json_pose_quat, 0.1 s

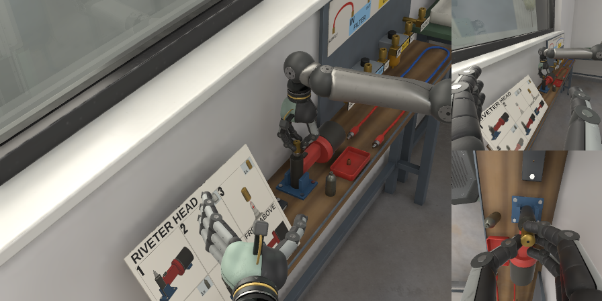R 598 -263 152, 1 0 -100, 100 -3 1, 10, tips 0 -12 144, 23 5 142, 0 16 146, -23 6 143. L 464 333 485, 41 -91 -7, -90 -39 -21, 126, tips 0 76 145, 23 -74 147, 0 -74 147, -23 -74 147. Base. Camera 190 906 1127, 37 -69 -62, -91 -42 -8
{"right": {"position": [0.598, -0.263, 0.152], "rotation": [0.002, 0.719, 0.695, 0.004], "gripper": 0.010, "thumb": [0.000, -0.012, 0.144], "index": [0.023, 0.005, 0.142], "middle": [0.000, 0.016, 0.146], "ring": [-0.023, 0.006, 0.143]}, "left": {"position": [0.464, 0.333, 0.485], "rotation": [0.306, 0.568, -0.460, 0.609], "gripper": 0.126, "thumb": [0.000, 0.076, 0.145], "index": [0.023, -0.074, 0.147], "middle": [0.000, -0.074, 0.147], "ring": [-0.023, -0.074, 0.147]}, "base": [0.000, 0.000, 0.000]}

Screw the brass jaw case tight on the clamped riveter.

{"right": {"position": [0.599, -0.257, 0.153], "rotation": [0.002, 0.738, 0.675, 0.002], "gripper": 0.011, "thumb": [0.000, -0.013, 0.144], "index": [0.023, 0.005, 0.143], "middle": [0.000, 0.017, 0.146], "ring": [-0.023, 0.005, 0.143]}, "left": {"position": [0.465, 0.334, 0.484]}}
